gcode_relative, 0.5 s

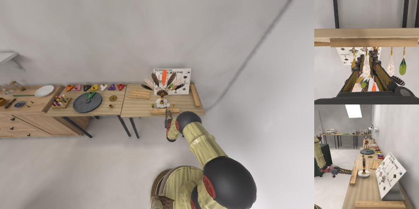R 648 200 67, 97 20 -17, -21 98 -4, 16. Base. Camera 53 208 938, 61 11 -79, 17 -98 0

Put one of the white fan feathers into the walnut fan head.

G91 G1 X-1.1 Y-0.5 Z-5.3 A-0.6 B-0.3 C0.0 S16.0
